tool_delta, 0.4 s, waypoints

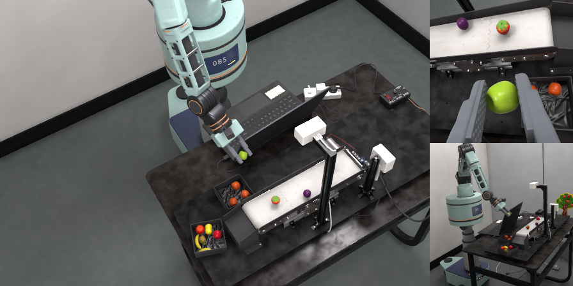R -25 1273 863, 52 68 -51, -77 12 -62, 28. Camera 1460, -8 80 59, 100 10 0

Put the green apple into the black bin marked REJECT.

R424526501493500509472
